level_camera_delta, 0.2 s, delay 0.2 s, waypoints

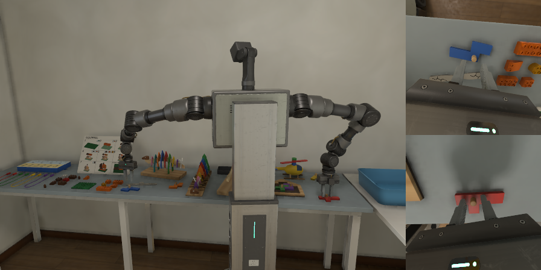R 703 682 1469, 0 100 0, 100 0 3, 33. L -493 638 1668, 0 100 0, -95 0 32, 33. Base. Camera 1450, 0 21 98, 100 2 0

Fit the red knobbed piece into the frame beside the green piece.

R500500500500500500467 L500500500
